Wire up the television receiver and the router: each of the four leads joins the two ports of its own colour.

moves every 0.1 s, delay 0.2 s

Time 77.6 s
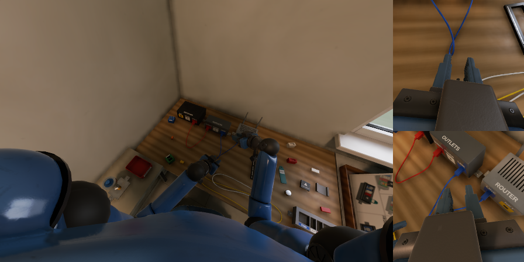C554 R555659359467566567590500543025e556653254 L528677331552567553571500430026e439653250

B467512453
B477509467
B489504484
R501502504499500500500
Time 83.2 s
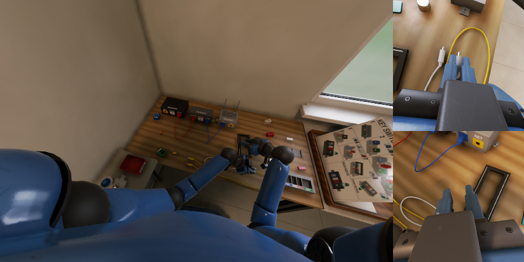C554 R566660350468567567590500543025e555654244 L575681319572569492489500401011e470649274

L452472526500489500500
L451474526500489500500
L450475527500489500500
L450477528500488500500
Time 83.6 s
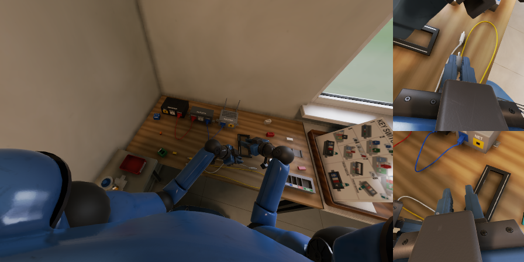C554 R566660350468567567590500543025e556654244 L557670328573568502502500400011e463651272

L450479530500488500500
L450482532500488500500
L451486535500488500500
L451489536500488500500
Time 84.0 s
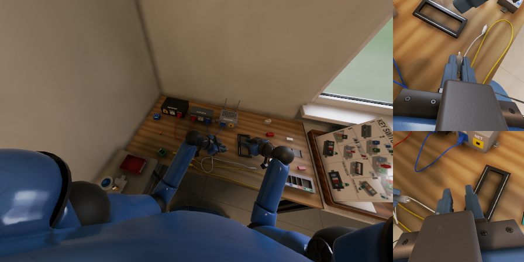C554 R566659350468567567590500543025e556654244 L535660341572568515520500402011e456653270

L450490537500488500500
L450491538500487501500
L451494539500487501500
L451498540500487500500
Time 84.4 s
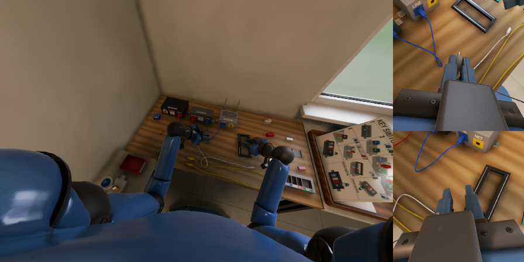C554 R566660350468567567590500543025e556654244 L513655357568568528538500407011e452652273

L452503541500487500500
L453508541500487500500
L454513541500487501500
L456518541500487501500
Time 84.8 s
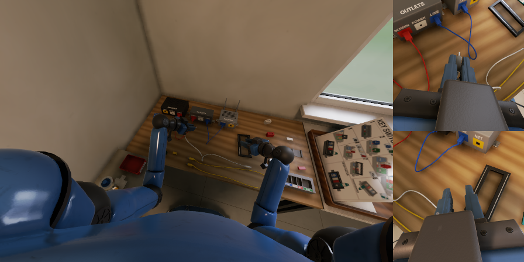C554 R566659350468567567590500543025e556654244 L492655375561568540555499416011e450651279

L457520542501486500500
L457522542501486500500
L458525541501484500500
L460527541501482500500
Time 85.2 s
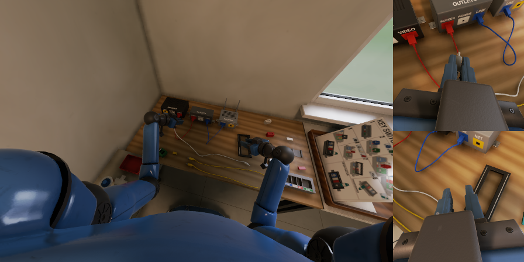C554 R566660350468567567590500543025e556654244 L473663393552568551570499429011e446649286

L464530540502480500500
L468532539503478499500
L475531534504480499500
L482526529503483500500
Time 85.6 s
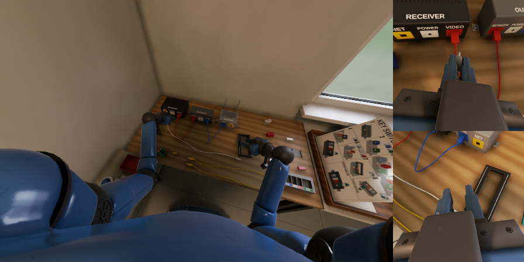C554 R566659350468567567590500543025e556654244 L456676411537567565587500451010e443646293

L491520523502489500500
L498513518502494500500
L501506510
L501501503
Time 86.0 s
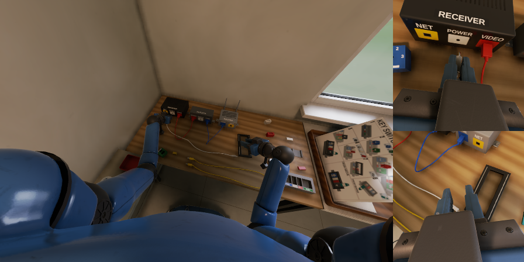C554 R566660350468567567590500543025e556654244 L449687424522563574596500471011e443642301

hold
hold
hold
L501499507496500501500
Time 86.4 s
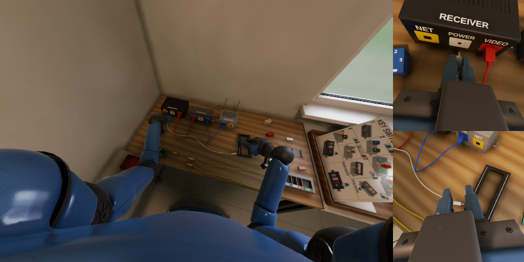C554 R566660350468567567590500543025e556654244 L450687425522563574596500472011e443642302

L502498513492499502500
L502498510
L502500505498500501500
L502500503
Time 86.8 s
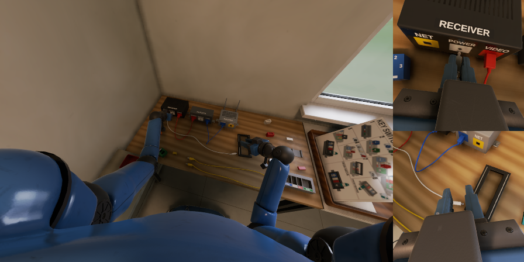C554 R566659350468567567590500543025e556654244 L450687428520568570596500472011e443639307

L501498504
L501499505
L501499506
L501499506
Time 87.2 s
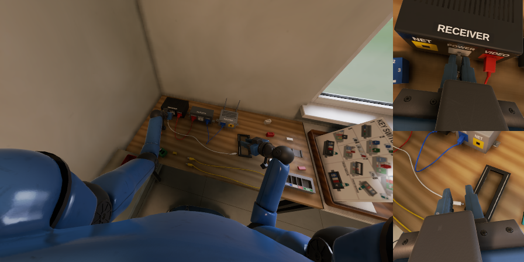C554 R566659350468567567590500543025e556654245 L451687430520570569596500472011e444637310

hold
hold
L502499507500500500500
L502500508498500500500
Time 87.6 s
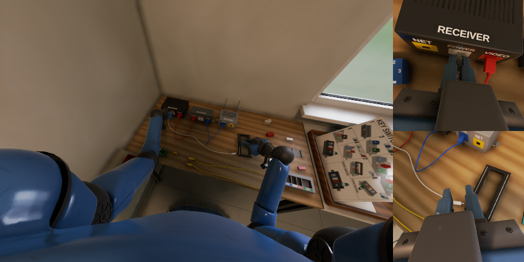C554 R566659350468567567590500543025e556654245 L451687430520570569596500472011e444636311

L503500511
L504500514
L504500514
hold
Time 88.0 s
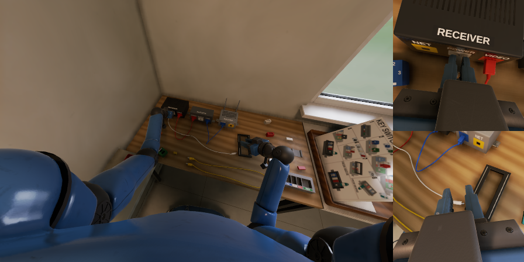C554 R566659351468567567590500543025e556654246 L451687432520573566596500472011e444634315

hold
hold
L501499504
L500500500
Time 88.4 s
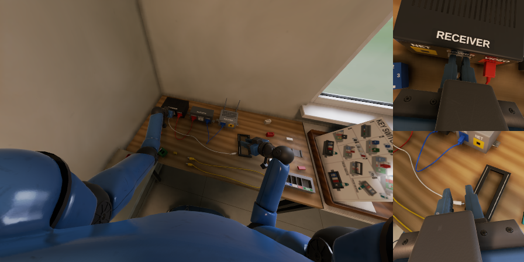C554 R566659351468567567590500543025e556654245 L452687433519573566596500472011e444633316

L500500499
L501500499
L501500499
hold
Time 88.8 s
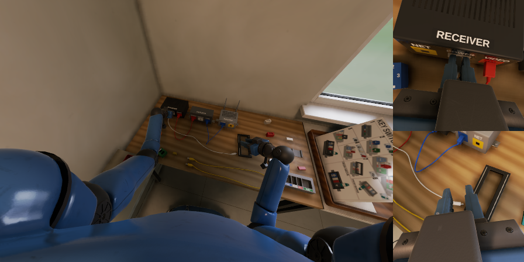C554 R566660350468567567590500543025e556654244 L451687431519571567596500472011e444634312

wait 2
L500500499500500500512
L500498499500500500513
L500489492
L501479483500502500500
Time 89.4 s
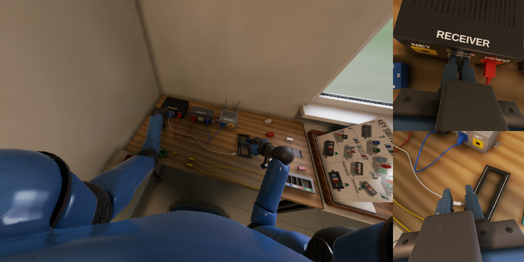C554 R566660350468567567590500543025e556654244 L451687431519571568596500472011e444634313

L510477472500505500500
L523480465500509500500
L538489462500513500500
L549498462501515499500
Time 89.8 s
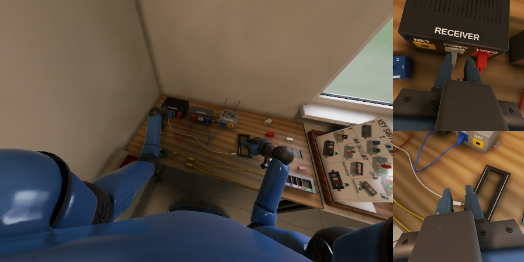C554 R566660350468567567590500543025e556654244 L453680424522571567595500469024e444639305

L553503462501516499500
L553503462500517500500
L553503461500517500500
L553503461500517499503
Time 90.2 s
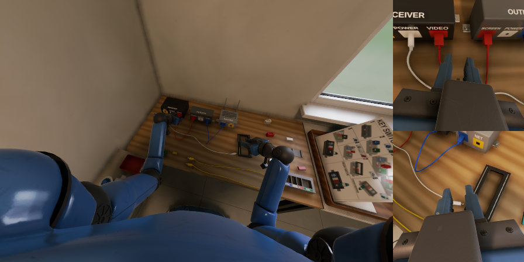C554 R566660350468567567590500543025e556654244 L475678405537571560585500447024e449648290

L553503461500517499500
L552503462501516499500
L552503462501516499500
L552503461500517499500
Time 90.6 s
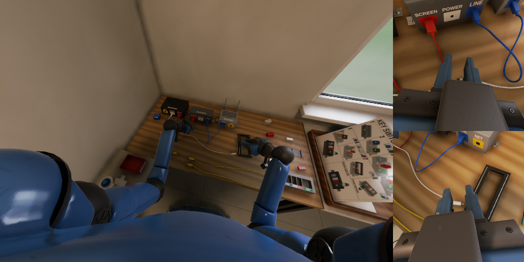C554 R566659350468567567590500543025e556654244 L495679390550570551571500430024e452650283

L552503461500517499500
L552503461500516499500
L552503461500516499500
L550503462500516499500
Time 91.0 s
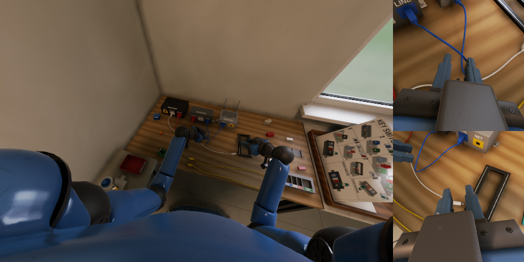C554 R566660350468567567590500543025e556654244 L521681371563569535549500413027e455651276

L546502465500515499500
L541501469500513500500
L533501476500511500500
L524501482500508499500
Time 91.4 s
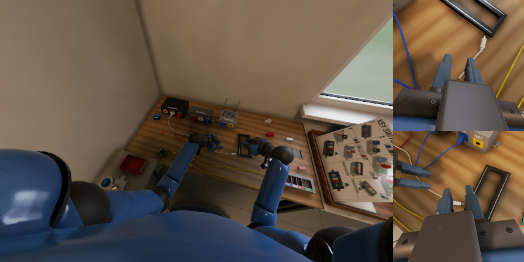C554 R566660350468567567590500543025e556654244 L542682354570569520528500404027e459651275

L513501490499504499500
hold
hold
hold
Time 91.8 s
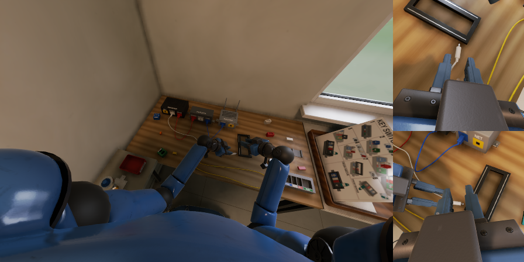C554 R566660350468567567590500543025e556654244 L551682347571569513518500402027e461651276

hold
hold
L505506501500500501500
L510514502500500502500
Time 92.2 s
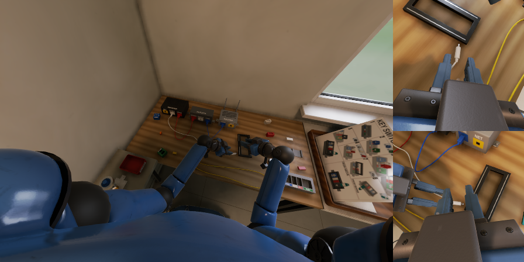C554 R566660350468567567590500543025e556654244 L551682348572569513518500402027e462651276

L514519502500500502500
L517521502500499502500
L516517503
L512513502
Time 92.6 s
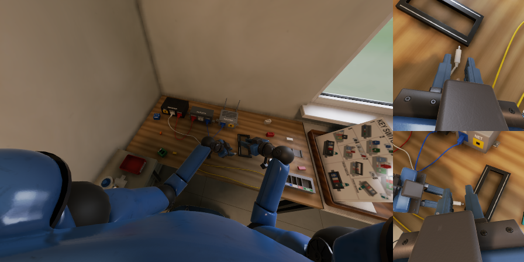C554 R566660350468567567590500543025e556654244 L556689348570570513518500402027e464650278

L506507501
hold
L500499500
L500499500500500500473
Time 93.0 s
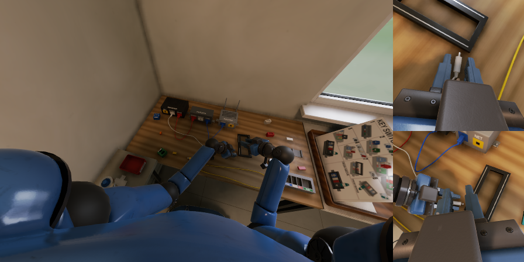C554 R566660350468567567590500543025e556654244 L560694349569571514519500402027e468648281

hold
hold
hold
hold
hold
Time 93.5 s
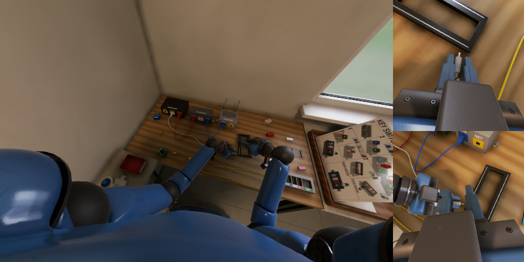C554 R566660350468567567590500543025e556654244 L560694349569571514519500402011e468648281

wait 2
L498487501
L493474503500498500500
L482467508500493500500
L470466514500488500500
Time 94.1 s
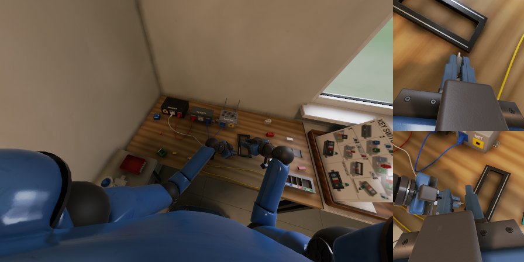C554 R566660350468567567590500543025e556654244 L560691349569571514519500402010e468648280

L459468521500484500500
L451473526500482500500
L448478531500482500500
L449484534500483500500
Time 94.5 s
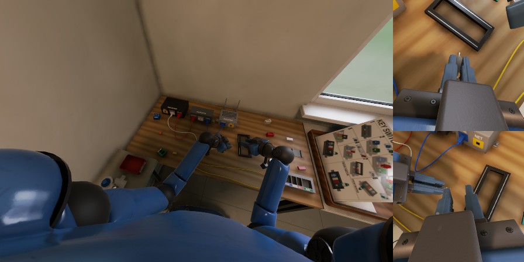C554 R566660350468567567590500543025e556654244 L548677356566571525535500406010e462650278

L450490537500484500500
L450495541500483500500
L454502544500482500500
L459510547501480501500
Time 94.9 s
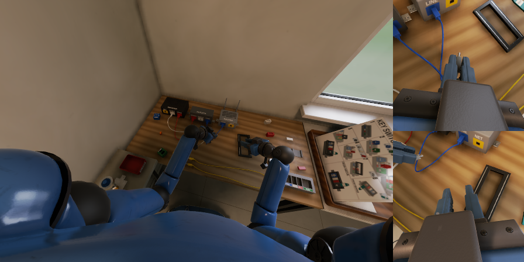C554 R566659350468567567590500543025e556654244 L525670370558571541558500419010e457651278

L467520550502477500500
L476527549502475499500
L486529542505474498500
L495527534507476497500
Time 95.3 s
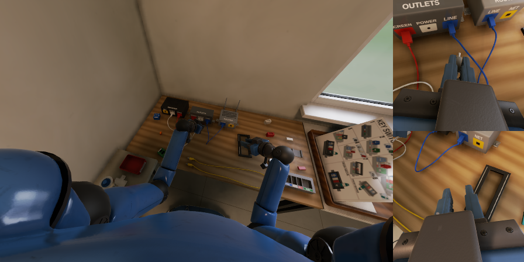C554 R566659350468567567590500543025e556654244 L507674391543570557580500440010e457649284

L503520524506484498500
L505511517503492499500
L504506509
hold
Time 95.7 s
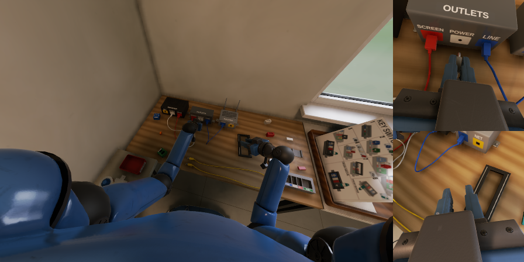C554 R566660350468567567590500543025e556654244 L503685407524564573595500469010e460647290

hold
hold
hold
L502499506495500502500
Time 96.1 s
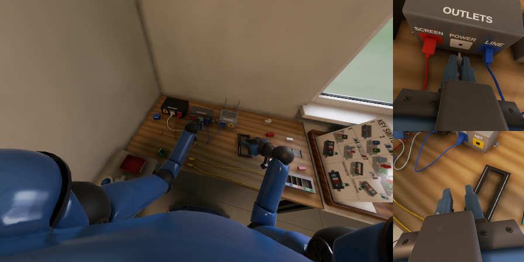C554 R566660350468567567590500543025e556654244 L504687409522564574596500472010e461645292

L504498512491499503500
L503498510493499502500
L501500504497500501500
L501499503
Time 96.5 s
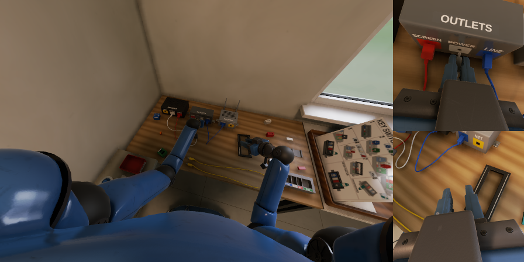C554 R566659350468567567590500543025e556654244 L506686412520570569596500473010e463643297

L501498504
L501499505
L502499506
hold
